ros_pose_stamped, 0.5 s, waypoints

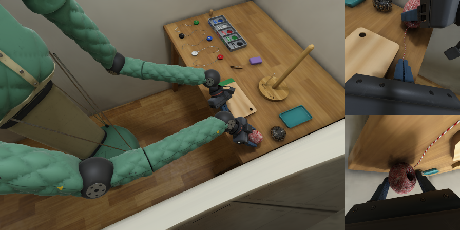R 870 377 44, 75 27 -60, -34 94 0, 70. L 724 448 16, 68 -28 -67, -38 -92 0, 1. Camera 666 -12 793, -22 38 -90, 88 48 -1
right_pose: {position: {x: 0.8696, y: 0.3766, z: 0.0442}, orientation: {x: -0.155, y: 0.881, z: 0.077, w: 0.440}}
right_gripper: {position: 0.0696}
left_pose: {position: {x: 0.7241, y: 0.4479, z: 0.0155}, orientation: {x: 0.897, y: -0.179, z: 0.397, w: 0.079}}
left_gripper: {position: 0.0011}

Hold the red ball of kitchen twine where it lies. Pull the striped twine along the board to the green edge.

right_pose: {position: {x: 0.8696, y: 0.3763, z: 0.0422}, orientation: {x: -0.155, y: 0.883, z: 0.077, w: 0.437}}
right_gripper: {position: 0.0683}
left_pose: {position: {x: 0.7288, y: 0.4499, z: 0.0355}, orientation: {x: 0.898, y: -0.183, z: 0.391, w: 0.082}}
left_gripper: {position: 0.0001}
